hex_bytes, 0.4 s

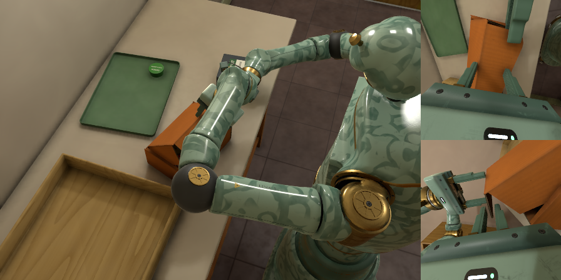R 55 910 748, -47 6 -88, -35 90 25, 18. L 0 890 696, -30 92 23, 74 38 -55, 58. Base. Camera 1071, 0 82 58, 100 0 0

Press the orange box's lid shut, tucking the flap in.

83E8126957E8806809D62800800800800800800786800800800
